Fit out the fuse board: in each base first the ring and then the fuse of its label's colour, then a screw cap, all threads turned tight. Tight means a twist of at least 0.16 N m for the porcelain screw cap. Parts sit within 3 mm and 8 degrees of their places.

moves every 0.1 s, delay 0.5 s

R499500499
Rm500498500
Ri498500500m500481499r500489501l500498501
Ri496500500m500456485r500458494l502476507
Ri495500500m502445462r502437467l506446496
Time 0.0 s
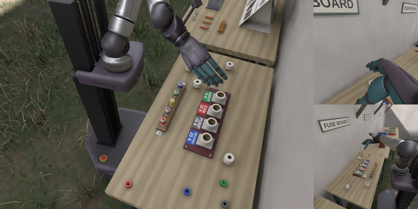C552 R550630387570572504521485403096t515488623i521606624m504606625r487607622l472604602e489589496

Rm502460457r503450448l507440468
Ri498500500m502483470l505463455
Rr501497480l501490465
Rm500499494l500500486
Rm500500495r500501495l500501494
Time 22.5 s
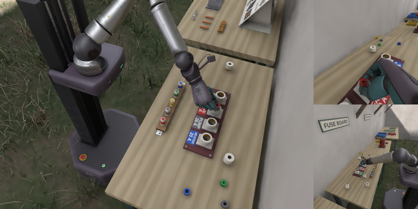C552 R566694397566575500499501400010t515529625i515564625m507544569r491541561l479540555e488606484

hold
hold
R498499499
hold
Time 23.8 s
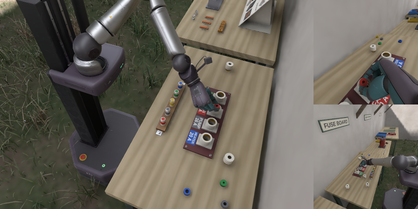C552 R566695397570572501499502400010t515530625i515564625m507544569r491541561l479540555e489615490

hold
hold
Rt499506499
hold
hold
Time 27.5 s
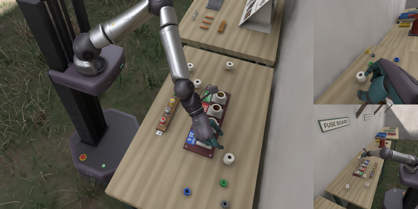C552 R562690350571570491486501401026t515519625i515576626m506543574r490540566l479539559e505615460

R491516435499506499500
R493518445499505499500
R494519459499504499500
R496518473
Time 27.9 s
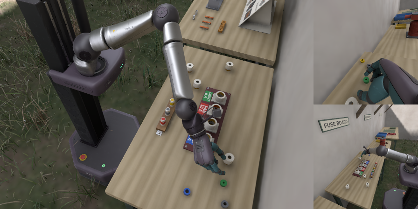C552 R561692326571569485479501402026t515519625i515576626m506543574r490540566l479539559e509619441

R497515485
R498510493
hold
hold
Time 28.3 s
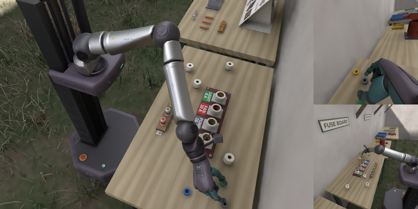C552 R559697306571568481473500404026t515519625i515576626m506543574r490540566l479539559e510625423

hold
hold
hold
hold
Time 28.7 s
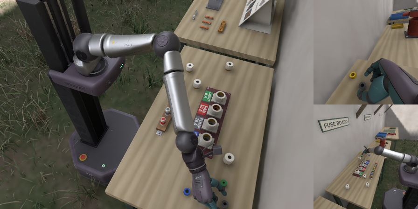C552 R559702301571568479472500404026t515519625i515576626m506543574r490540566l479539559e510631417

R500499502
hold
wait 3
R503507499t500504500i500497500
R506513498500501500500t500507499i500495499m500500498r500501498l500500498
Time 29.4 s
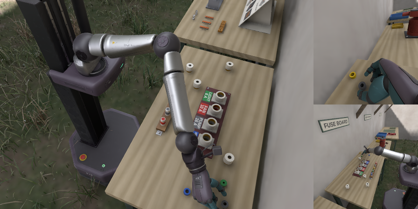C552 R559702301571568479472500404026t515519625i515576626m506543574r490540566l479539559e510632417

R507516499t500504500i500498500m500501500r500501500l500499500
R504512499t500505499i500496499m500500498r500501499l500500499
Rt500501500i500499500m500500501r500500501l500500501
Rt500498500
hold
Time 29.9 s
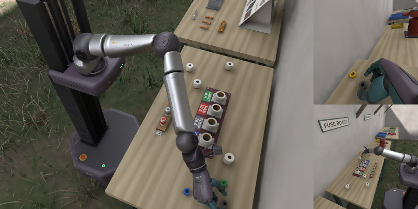C552 R559703301571568479472500404023t515521625i515574626m506543574r490540566l479539559e510632417

R499500501r500500501
hold
hold
Rt499505500i499495500
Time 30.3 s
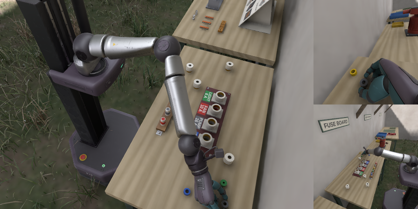C552 R561707301570568479471500404017t515525624i516571625m507543573r490541565l478539559e511635415

Rt500501500i500498500
Rt499504499i500497499m500500498r500500498l501500499
Rt500504499i501497499m500500497r500500497l501500497
Ri500497500m500500497r500500497
Rm500500497r500500497
Rm500500497l500501498
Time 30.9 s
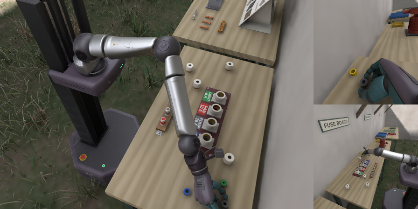C552 R561707301570568479471500404017t516525624i515569625m507543574r490540566l478539559e511635416

Rt500502500i500499500r500501498
R499498500i500498500
R499492501
R499483504t499502500
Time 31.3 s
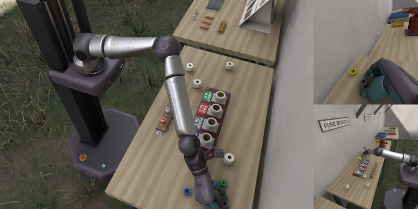C552 R561707301570568479471500404012t516528623i516566624m507543571r490540563l479539557e511635416

R499472515500499500500t499503500i500497499
R499465529500498500500t500503500
R499465547500497500500
R499469560500497500500t501503499
R499475569500497500500
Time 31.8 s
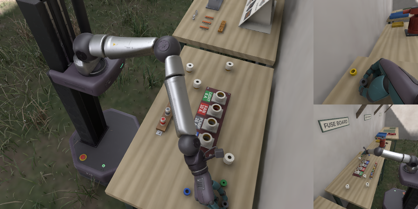C552 R561706301570568479471500404011t516529624i515566625m507543568r490541561l479540555e511635416

R499480573500496500500
R498485574500496500500
R498489575500496500500
R499492575500496500500
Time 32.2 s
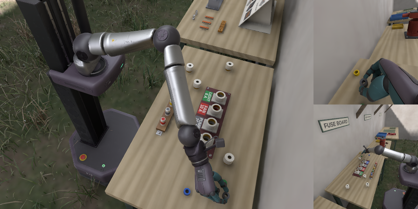C552 R561697307571568480472500404010t515529624i515565625m507543568r490541561l479540555e510626422

R499494576501496500500
R499497576501496500500
R498499575501496500500
R498502571
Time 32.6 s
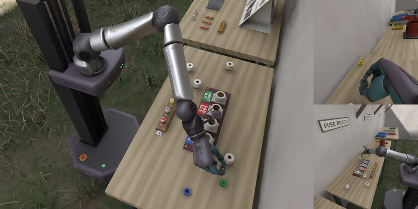C552 R560691329571568482476500403010t515530624i515565625m507543568r490541561l479540555e510620444

R498504564500497500500
R499508550
R499512535500498500500
R499513520
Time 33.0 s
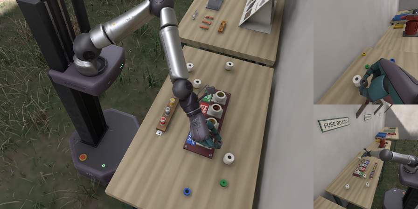C552 R560688353572568485480500402010t515530624i515565625m507543568r490541561l479540555e505617465

R499511509
R499507503
hold
hold
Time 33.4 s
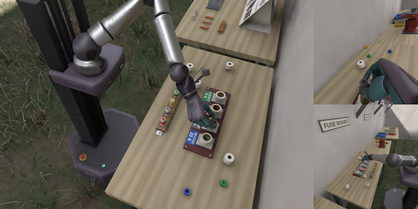C552 R559689374572568488483500401010t515530624i515565625m507543568r490541561l479540555e496617482

hold
hold
hold
hold
